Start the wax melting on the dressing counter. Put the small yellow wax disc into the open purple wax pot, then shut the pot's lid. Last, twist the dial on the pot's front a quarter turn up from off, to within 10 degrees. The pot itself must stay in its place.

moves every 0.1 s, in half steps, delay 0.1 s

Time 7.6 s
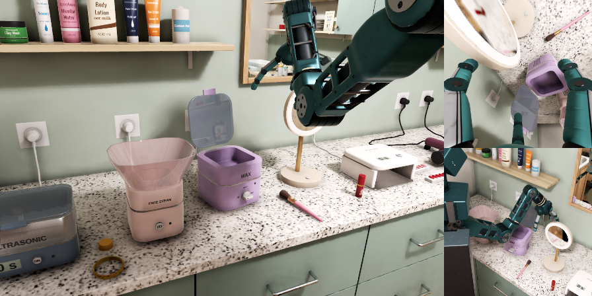C520 R546547497482596520442506419148t500416653i573542653m427542653e554541426

hold
R496498499502500501500t500506500i495497500m505497500
R491496496503500503500t500512500i490494500m510494500
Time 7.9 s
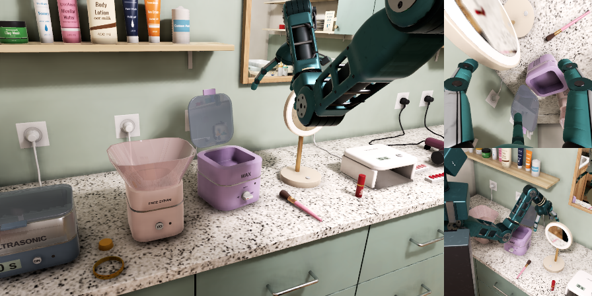C520 R546547497482596520442506419148t500416653i573542653m427542653e554541426

R476494490506502511500t500511500i490494500m510494500
R461492484510504517500t500509500i491495500m509495500
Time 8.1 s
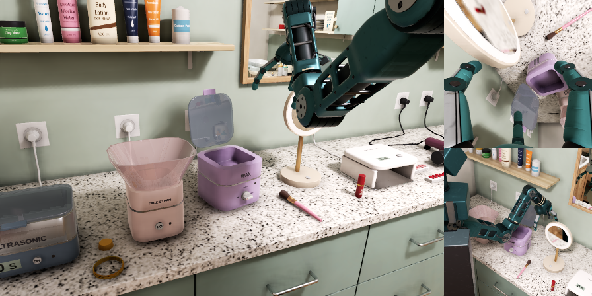C520 R545547497480596522442506419134t500425653i565538653m435538653e554541426

R444498473514506525500t500506500i491495500m509495500
R431506457515510532500t500505500i491495500m509495500
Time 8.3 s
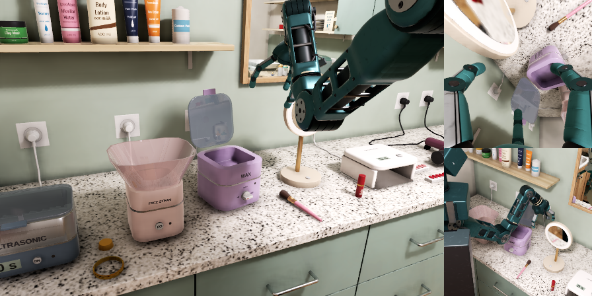C520 R540546495474593527440506420123t500430653i560535653m440535653e553543424

R427520441515516538500t500505500i491495500m509495500
R429536429512520539500t500507500i491495500m509495500
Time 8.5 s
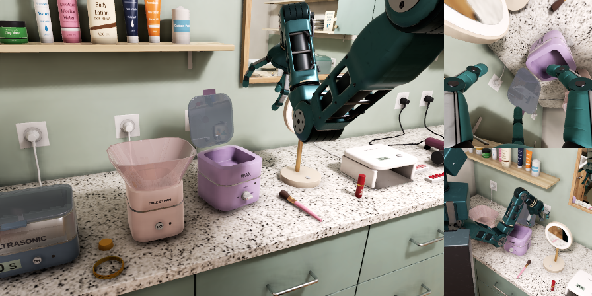C520 R532547491464587533436502423112t500433653i555532653m445532653e552547420

R438552419505524541500t500508500i491495500m509495500
R445560411499526540500t500508500i490494500m510494500
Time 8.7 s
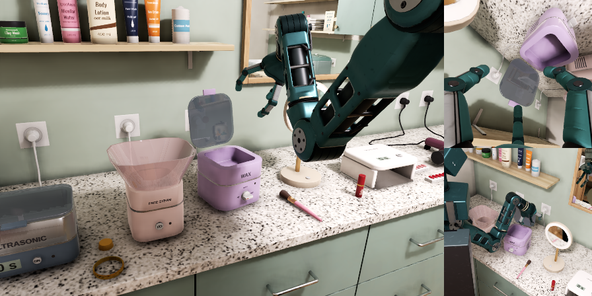C520 R525551483454580540430496429101t500437653i549529653m451529653e550555411

R453564408493528538500t500508500i490494500m510494500
R459566408490528537500t500508500i490494500m510494500
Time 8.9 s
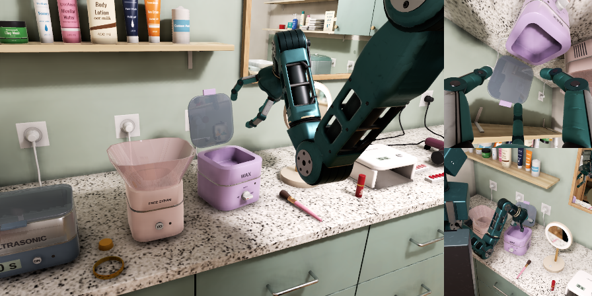C520 R519557473447573544425484436089t500442653i544525653m456525653e551562400

R462564412486528535500t500508500i490494500m510494500
R461560413481528536500t500509500i495497500m505497500
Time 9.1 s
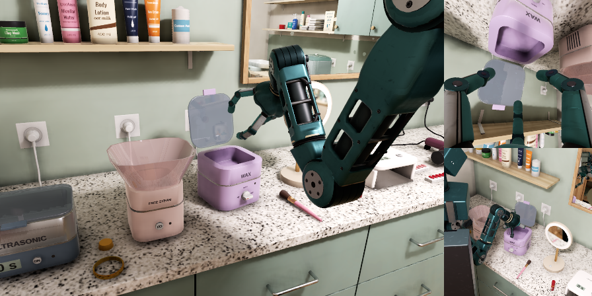C520 R515564464443567547421472445077t500447653i538522653m462522653e552568389

R463554416478526532500t500512500i495497500m505497500
R465550421478526532500t500512500
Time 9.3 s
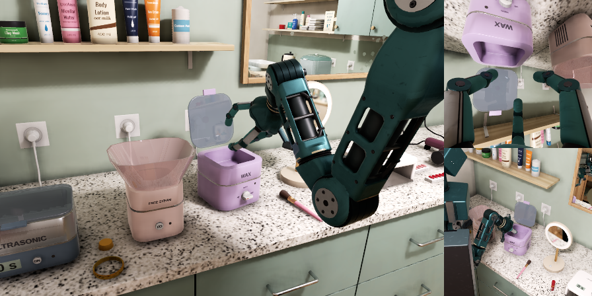C520 R511570455440563549420459456067t500453653i534520653m466520653e555571379

R465546426477526532500t500504499i492495498m508495498
R464544428477524530500t500514495i480488492m520488492
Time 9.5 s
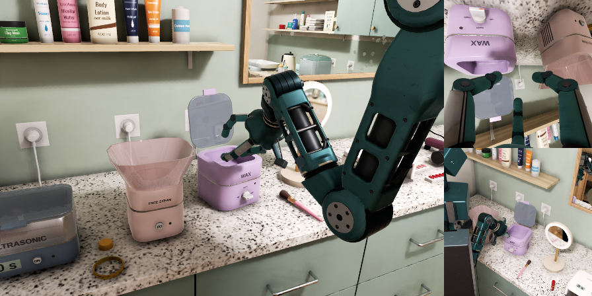C520 R507575446438560550422447467059t500461653i532518653m468519653e557573371

R467540433476524527500t500505499i496497499m504497499
R467538437474524526500t500501501i506504502m494504502
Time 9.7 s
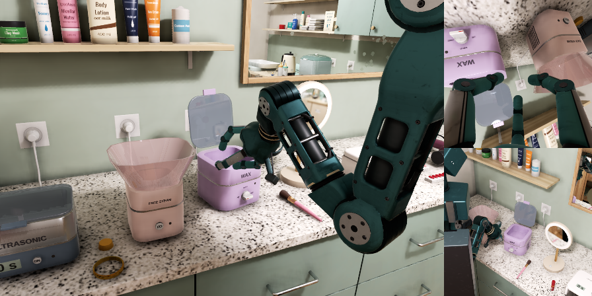C520 R503580439436558551426437479038t500467650i521512649m479512649e560573366

R466536441474524526500
R465534443474526526500
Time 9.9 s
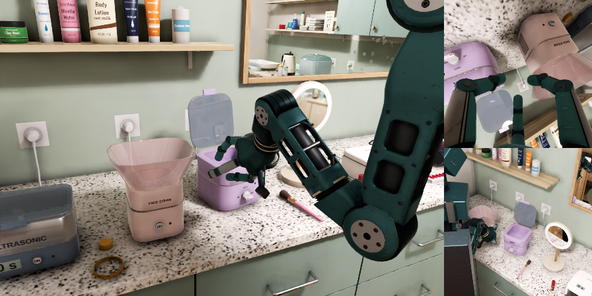C520 R500583432435556552431428491048t500466652i527515652m473515652e563574362

R465532447475526524500
R466530450475526524500
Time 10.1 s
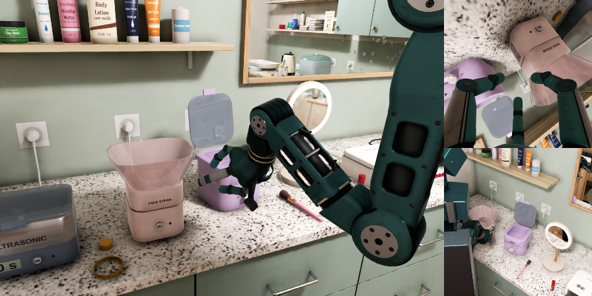C520 R496587426435555553438422505055t500464652i531518653m469518653e565574359

R463528453473526524500
R462528455473528524500
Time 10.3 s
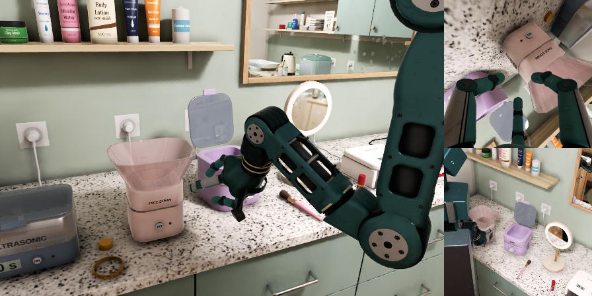C520 R492590421436554554445418517055t500464652i531518653m469518653e567574358

R459526458473530524500
R458524459473530524500
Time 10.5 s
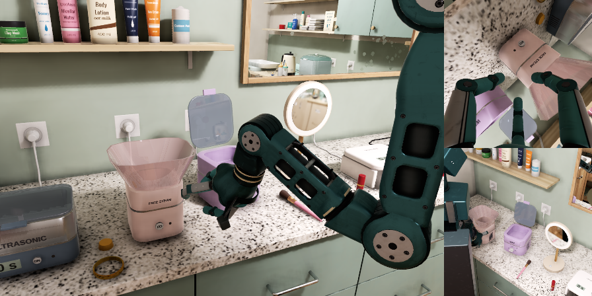C520 R488593416437554556455416531055t500464652i531518653m469518653e568574358

R455520462471530523500
R451520465471532523500
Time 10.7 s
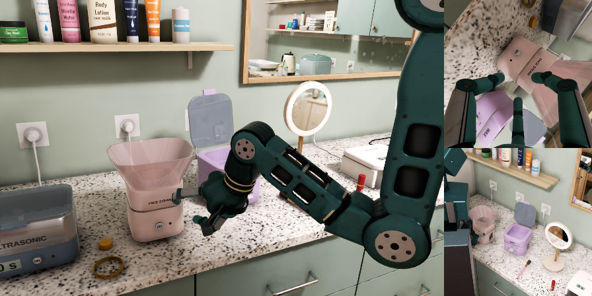C520 R484596412439554558466416543055t500464652i531518653m469518653e568574358

R448520468471534523500
R445518470472536526500
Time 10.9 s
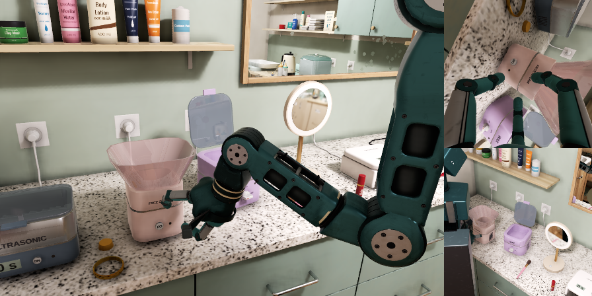C520 R479598409442556559479419555055t500464652i531518653m469518653e566574359

R442516472472536526500
R439516475472538526500
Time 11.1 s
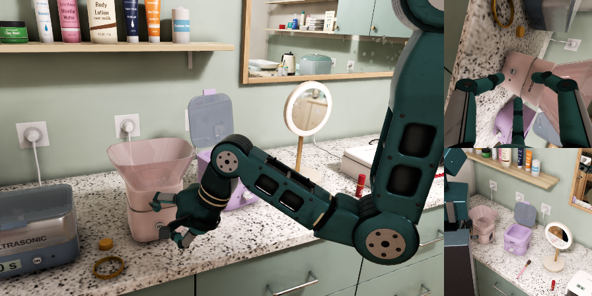C520 R473600405445556562495424565055t500464652i531518653m469518653e564574360

R435516480474538528500
R431516483475538529500
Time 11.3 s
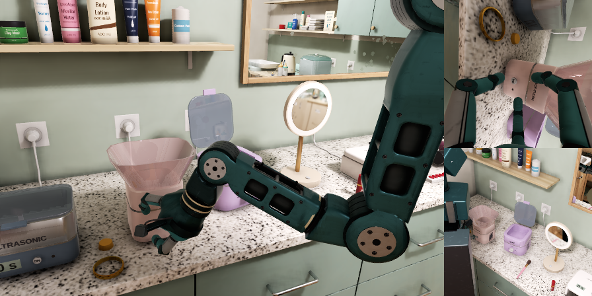C520 R466601403449557564511431571055t500464652i531518653m469518653e560574361

R426516490477540530500
R423518493482540529500
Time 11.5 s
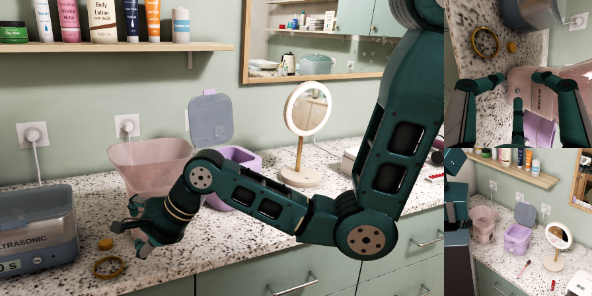C520 R459603402452558566528439574055t500464652i531518653m469518653e556573362

R427520494484536528500
R434520497490532526500
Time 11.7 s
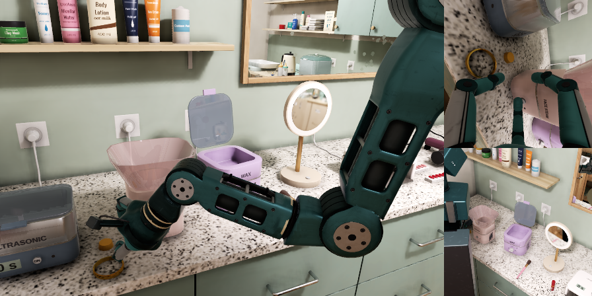C520 R451605401456557569545448572055t500464652i531518653m469518653e550572362

R449518499494524521500
R466512499497516514500
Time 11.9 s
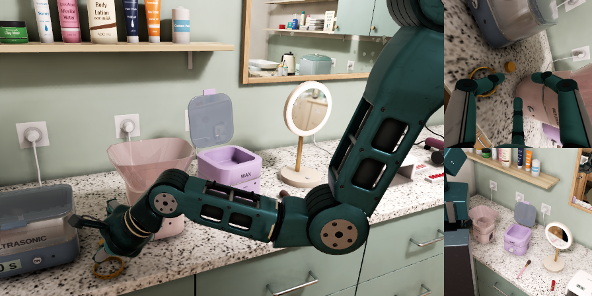C520 R444607401459556572558455568055t500464652i531518653m469518653e545571362

R483508500
R493502501501502503500
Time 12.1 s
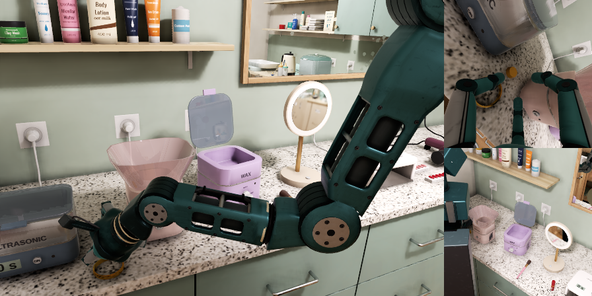C520 R441608400460555573563458566055t500464652i531518653m469518653e541570362

hold
hold
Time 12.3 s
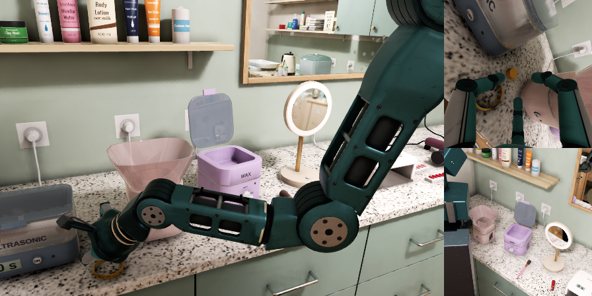C520 R440609401460554574563458565055t500464652i531518653m469518653e540570362

hold
R497506507
R493510519
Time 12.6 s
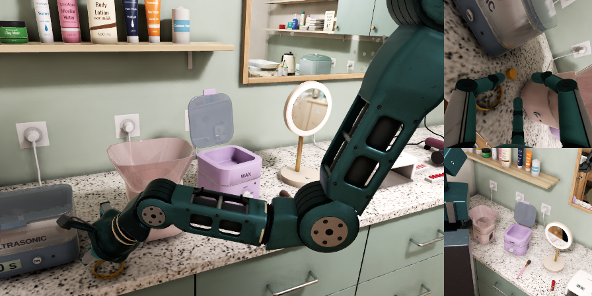C520 R440609401460554574563458565055t500464652i531518653m469518653e540570362

R484518535
R477526547
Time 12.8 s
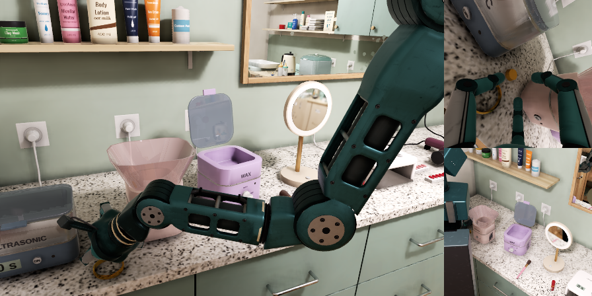C520 R439610403460554574563458565055t500464652i531518653m469518653e539570363

R477530547
R479528541
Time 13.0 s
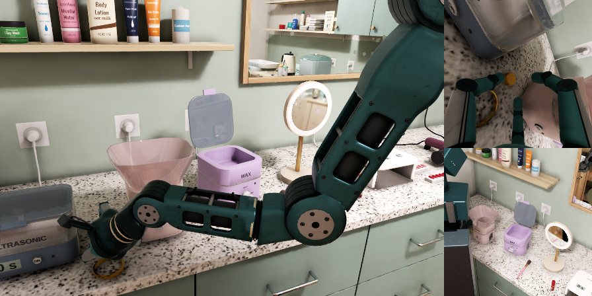C520 R437613408460554574563458565055t500464652i531518653m469518653e536569364

R485526531
R490522520
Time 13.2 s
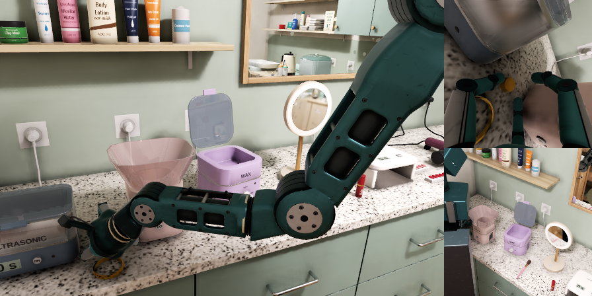C520 R435616412460554574563458565055t500464652i531518653m469518653e533567366

R494514510
R498508506
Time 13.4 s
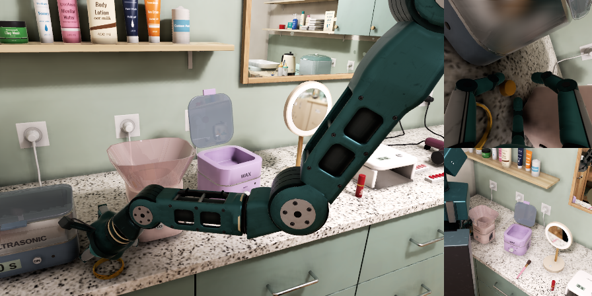C520 R434618414460554574563458565055t500464652i531518653m469518653e531566368

R499504502
Rt500499500
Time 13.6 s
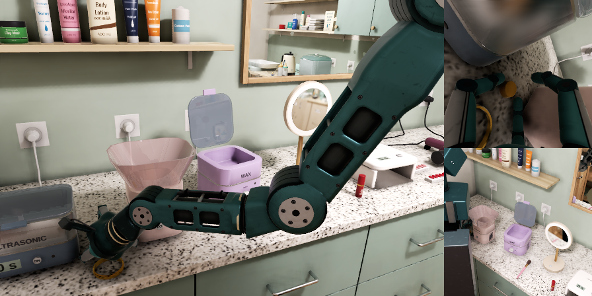C520 R433619415460554574563458565055t500465652i531518653m469518653e530566368

hold
Rt500502500i497498500m503498500
Rt500508501i492496500m508496500
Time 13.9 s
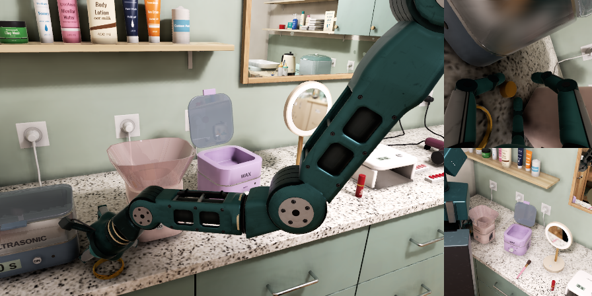C520 R433619415460554574563458565055t500465652i531518653m469518653e530566368

R500504500t500511501i489494500m511494500
Rt500511500i490494500m510494500
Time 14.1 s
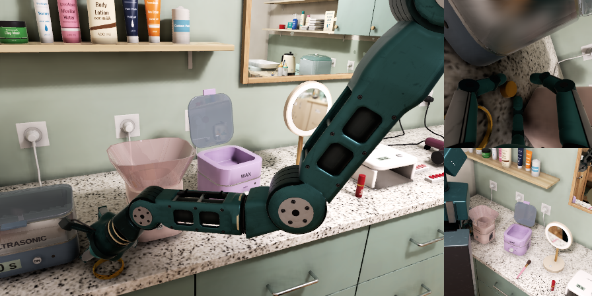C520 R434619414460554574563458565045t500470653i527516653m473516653e530566368

Rt500504498i494497498m506497498
Rt500506497i492495496m509495496
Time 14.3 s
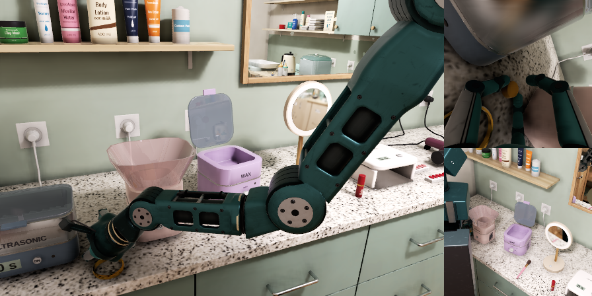C520 R433619415460554574563458565033t500475653i521512653m477513653e530566368

Rt500507497i492495496m511494495
R500502500t500508497
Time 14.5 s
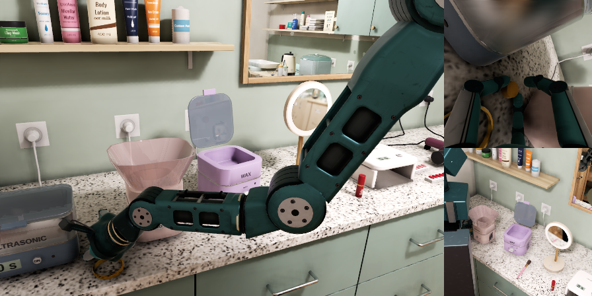C520 R433619415460554574563458565030t500475652i517510650m479512652e530566368

R501504498t500508497
hold
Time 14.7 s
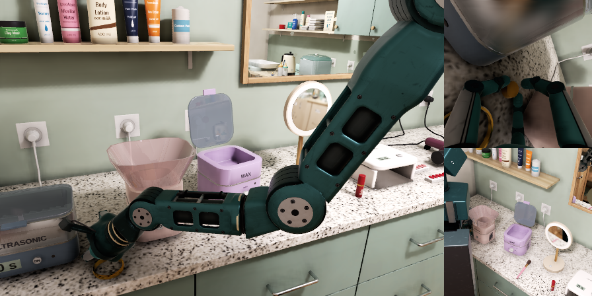C520 R434620415460554574563458565026t500475652i513507649m479512652e530566368

Rt500508497
Ri499499499m510494496
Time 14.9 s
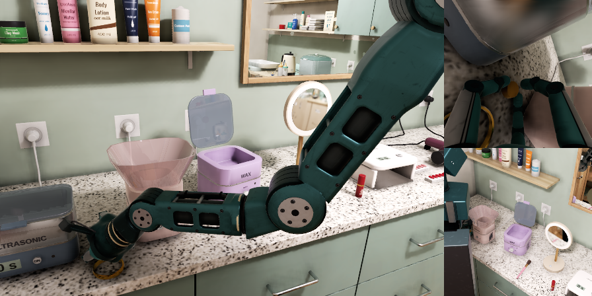C520 R434620414460554574563458565025t500475652i512507648m479512652e530566368

hold
Rt500509497
hold
R500498500
R503492499
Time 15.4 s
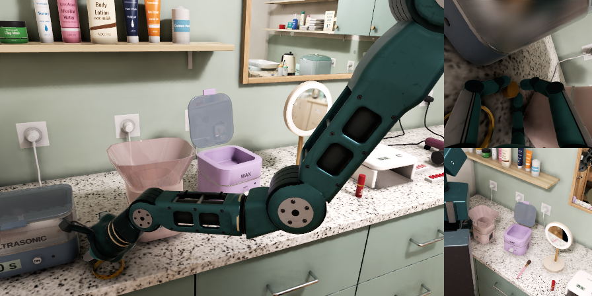C520 R434620414460554574563458565025t500475652i511507648m479512652e530566368

R504484495498500499500
R512468487
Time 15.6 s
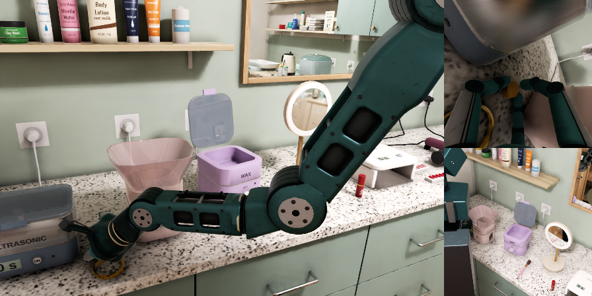C520 R434619414460554574563458565025t500476652i511507648m479512652e531566368

R520452478496502499500
R530438467494504498500
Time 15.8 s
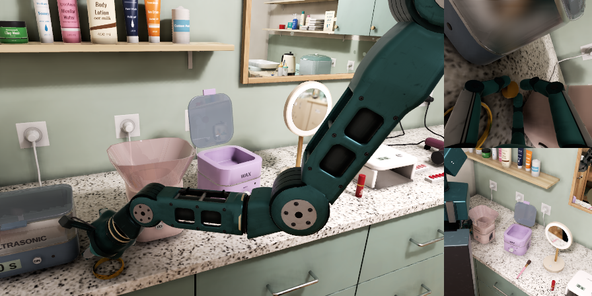C520 R435616413460555573563458566025t500476652i511507648m479512652e532567367

R541428458494506500500
R549422457494506500500
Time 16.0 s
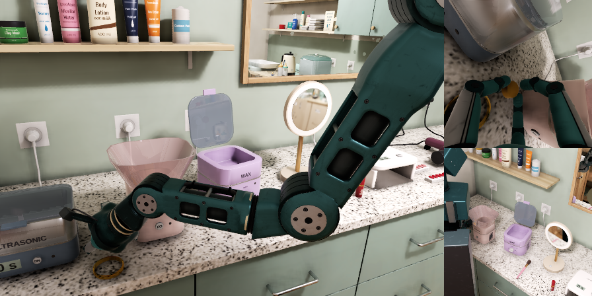C520 R438610410461557573563459566025t500476652i511507648m479512652e536568366

R555418460494506498500
R556414467493508497500t500508497m511493495
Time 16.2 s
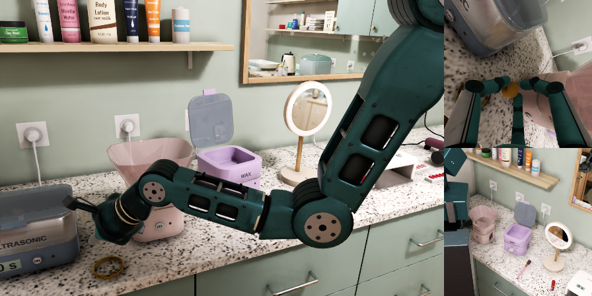C520 R443602405463559572564461566025t500476652i511507648m479512652e540570364

R558412474492510499500
R561410483493512501500
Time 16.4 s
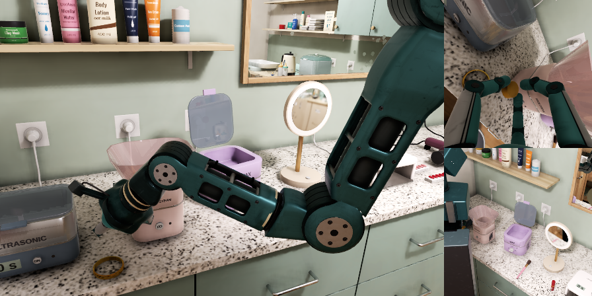C520 R449593401465561571565462565025t500476652i511507648m479512652e543571363

R561412494492512503500
R558412510490514503500
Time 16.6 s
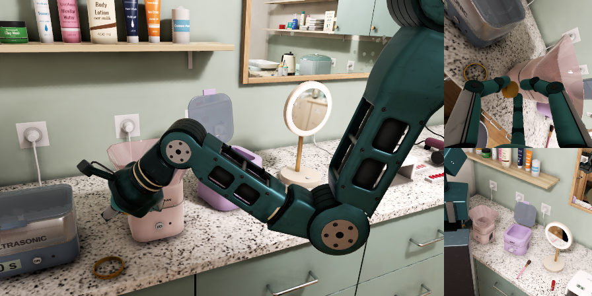C520 R455584399467563571568464564025t500476652i511507648m479512652e545571362

R555414529490516504500
R550422548491516505500
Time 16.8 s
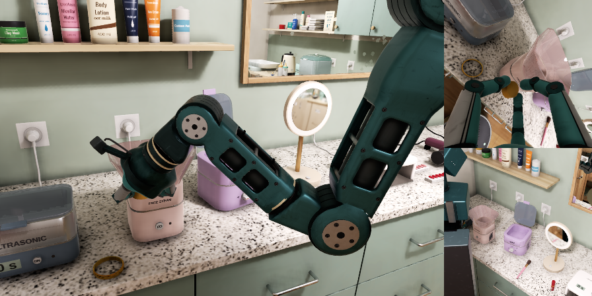C520 R462575400469565570571467562025t500476652i511507648m479512652e544571363

R545430565493516506500
R543442580495514507500
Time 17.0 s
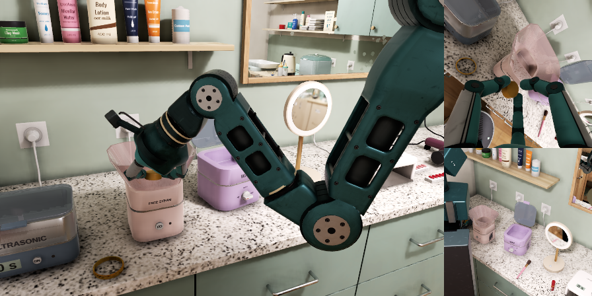C520 R468566404471566569575471559025t500476652i511507648m479512652e542570365

R542454588495514507500
R544468595497512507500
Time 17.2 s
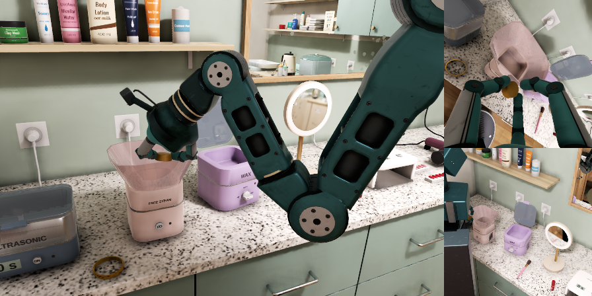C520 R472560412473567569579474556025t500476652i511507648m479512652e539569369

R543478597498510506500
R547492598497508503500
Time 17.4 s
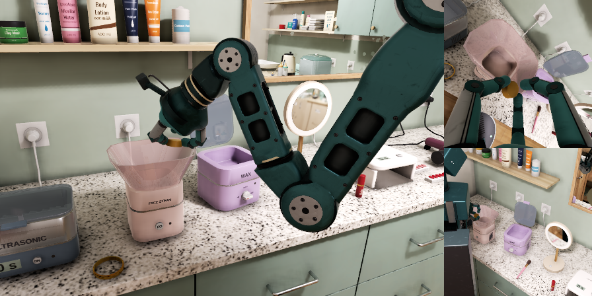C520 R477556422474568569582477553025t500476652i511507648m479512652e538568374

R545504598495508502500
R545518598492506499500
